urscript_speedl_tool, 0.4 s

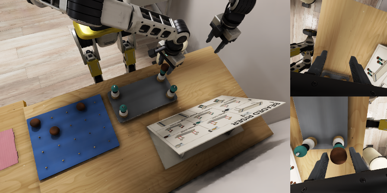R 155 623 417, 0 100 0, -59 0 81, 49. L 362 565 508, 0 100 0, 46 0 -89, 53. Base. Camera 740, 10 91 40, 99 -11 0

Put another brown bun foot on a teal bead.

speedl(in_tool([0.020, 0.005, -0.062, 0.00, 0.00, -0.66]), a=5) # right
rq_move(142) # right
speedl(in_tool([0.000, 0.000, 0.000, 0.00, 0.00, 0.00]), a=5) # left
rq_move(133) # left
set_base([0.000, 0.000, 0.000])
